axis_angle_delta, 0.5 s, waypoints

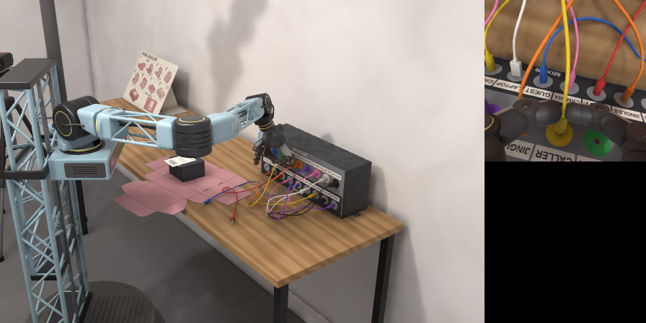R 791 164 128, 35 11 -93, -65 75 -16, 1, tips 0 -16 157, 30 119 162, 0 9 159, -30 120 161. Base. Camera 612 -1929 1112, 1 91 -42, 100 -1 0

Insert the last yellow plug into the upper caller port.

position: 1.2 1.2 0.0; rotation: 0.03 -0.10 0.99 0.2; gripper: 0.0; thumb: 0.0 1.8 -1.0; index: 0.0 -1.5 1.0; middle: 0.0 -2.5 -1.8; ring: 0.0 -1.5 1.0
base: 0.0 0.0 0.0
